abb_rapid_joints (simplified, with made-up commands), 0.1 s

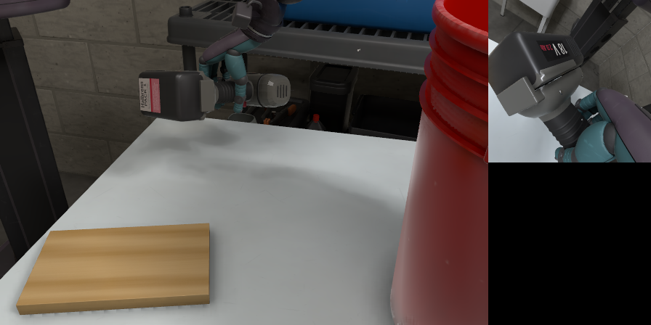R joints -44 70 2 59 3 85 -169, 417 350 135, 6 0 -100, -84 -55 -5, 21, tips 13 22 126, 21 58 122, 5 59 121, -16 70 121, -35 67 112. Torso joints 773. Camera 1048 30 458, -74 42 -53, 50 87 -1
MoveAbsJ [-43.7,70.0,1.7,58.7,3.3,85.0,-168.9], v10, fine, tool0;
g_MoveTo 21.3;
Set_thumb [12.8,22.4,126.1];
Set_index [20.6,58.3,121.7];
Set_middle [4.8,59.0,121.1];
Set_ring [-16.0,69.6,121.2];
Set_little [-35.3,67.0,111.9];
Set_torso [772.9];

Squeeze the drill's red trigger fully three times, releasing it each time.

MoveAbsJ [-43.4,69.8,1.9,58.6,3.5,85.9,-169.2], v30, fine, tool0;
g_MoveTo 6.1;
Set_thumb [3.5,50.2,118.6];
Set_index [20.4,46.6,117.2];
Set_middle [4.9,53.1,116.3];
Set_ring [-13.2,53.3,115.2];
Set_little [-29.0,57.9,110.8];
